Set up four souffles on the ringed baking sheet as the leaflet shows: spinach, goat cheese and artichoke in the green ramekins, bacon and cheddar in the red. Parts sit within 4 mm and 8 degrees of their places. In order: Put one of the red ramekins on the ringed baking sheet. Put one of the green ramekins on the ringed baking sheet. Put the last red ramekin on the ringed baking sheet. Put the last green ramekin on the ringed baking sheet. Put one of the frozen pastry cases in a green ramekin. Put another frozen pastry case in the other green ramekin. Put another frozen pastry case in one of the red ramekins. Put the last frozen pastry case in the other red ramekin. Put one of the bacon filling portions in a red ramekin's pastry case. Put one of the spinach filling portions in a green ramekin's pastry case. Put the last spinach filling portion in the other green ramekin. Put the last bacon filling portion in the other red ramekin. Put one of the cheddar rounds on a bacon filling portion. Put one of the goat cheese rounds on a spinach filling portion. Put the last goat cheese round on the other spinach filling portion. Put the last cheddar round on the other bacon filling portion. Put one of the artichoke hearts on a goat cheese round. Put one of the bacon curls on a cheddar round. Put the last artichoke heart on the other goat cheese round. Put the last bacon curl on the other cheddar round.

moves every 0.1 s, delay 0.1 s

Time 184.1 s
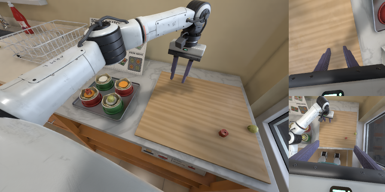C548 R545485291514594531591500458128e579467228 L546590359499600499412499548046e482531322 E525548

L500500501501500499500
hold
hold
B500500499
B500500493
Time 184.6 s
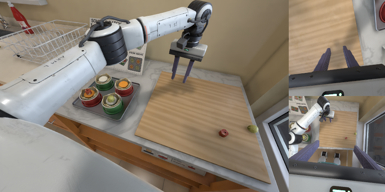C548 R545485291514594531591500458128e579467228 L546590359500600500412500548046e481531323 E525548

B500500482
B500500468
B500500455
R501500499 L501499499 B500500445
R501500499 B500500437
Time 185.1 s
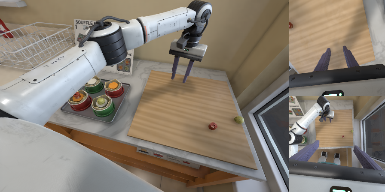C548 R545485291514594531591500458128e579467228 L546590359500600500412500548046e481531322 E525548

L501500500 B500500431
L501500500 B500500427
B500500426
B500500427
B500500431
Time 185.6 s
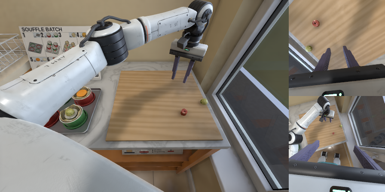C548 R545485290514594531591500458128e579467228 L546590359500600500412500548046e481531322 E525548

B500500438
B500500447
B500500457
B500500469
L499500501 B500500482
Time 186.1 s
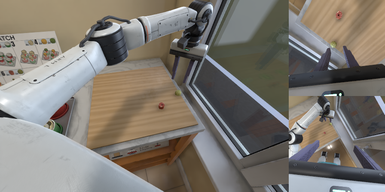C548 R545485290514594531591500458128e579467228 L546590359500600500412500548046e481531322 E525548

R499500501
L498500501
hold
hold
hold
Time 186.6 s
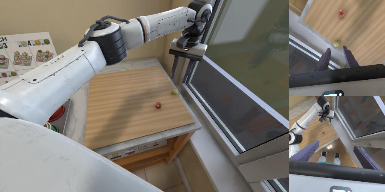C548 R545485291514594531591500458128e579467228 L546590359500600500412500548046e481531323 E525548

L500512500
L501524500
L501531500
L501533500500500500497
L501533500
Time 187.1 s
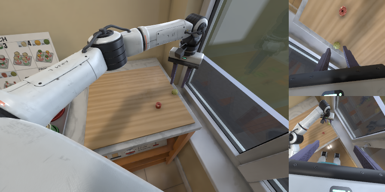C548 R545485291514594531591500458128e579467228 L546602359500600500412500548046e480537323 E525548

L501530500
L500523500
L500516500500500500496
L500508500
L500502500500500500497
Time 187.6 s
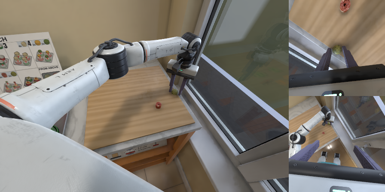C548 R545485291514594531591500458128e579467228 L546613359500600500412500548042e481543322 E525548

L500500500
L500500500500500500497
hold
L500500500500500500497
hold
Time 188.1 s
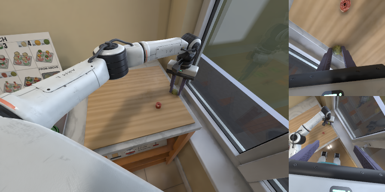C548 R545485291514594531591500458128e579467228 L546613359500600500412500548033e481543322 E525548

L500500500500500500497
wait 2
L500487500500500500496
L500473500500500500509
L499463500
L495461498
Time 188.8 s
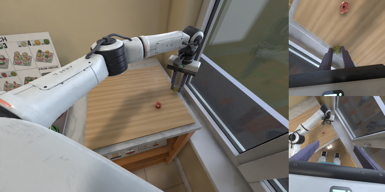C548 R545485291514594531591500458128e579467228 L546603359500600500412500548031e480538323 E525548

L481467496500500500497
L466477493500500500509
L454489491
L449497489
L448500488
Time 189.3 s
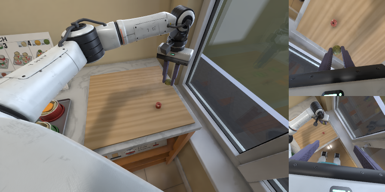C548 R545485291514594531591500458128e579467228 L527592355500600501412500548031e457534330 E525548

L448500488
L447501488
L447502488
L447501488
L448501488
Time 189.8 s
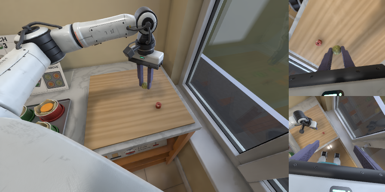C548 R545485291514594531591500458128e579467228 L499592349500600501412500548032e427536328 E525548

L448501488
L448501488
L448501488
L448501488
L448500489
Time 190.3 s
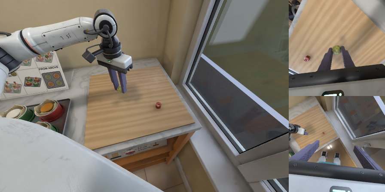C548 R545485291514594531591500458128e579467228 L471593342500600501412500548032e401537315 E525548

L448500489
L448500489
L448500489
L448500488
L448500488
